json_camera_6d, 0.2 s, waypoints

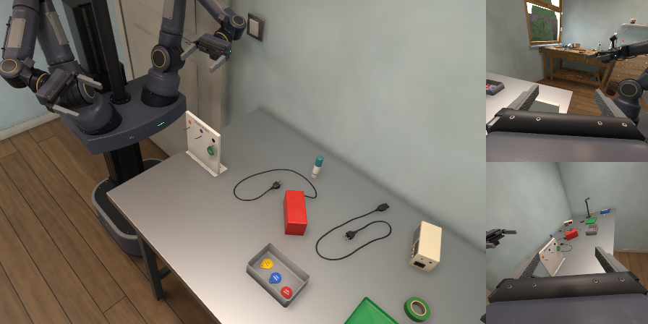R -452 -180 999, 94 35 -1, -31 81 -50, 110. L -150 -333 1151, -55 70 -46, -84 -43 34, 110. Base. Camera 1774, 7 -70 -71
{"right": {"position": [-0.452, -0.180, 0.999], "rotation": [0.165, -0.471, -0.867, -0.309, 0.810, -0.499], "gripper": 0.110}, "left": {"position": [-0.150, -0.333, 1.151], "rotation": [-0.035, -0.571, -0.820, -0.837, -0.431, 0.335], "gripper": 0.110}, "base": [0.000, 0.000, 0.000]}

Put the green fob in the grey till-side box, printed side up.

{"right": {"position": [-0.451, -0.180, 0.999], "rotation": [0.165, -0.471, -0.867, -0.309, 0.810, -0.499], "gripper": 0.110}, "left": {"position": [-0.148, -0.333, 1.152], "rotation": [-0.034, -0.571, -0.821, -0.838, -0.431, 0.335], "gripper": 0.110}, "base": [-0.004, -0.017, 0.032]}
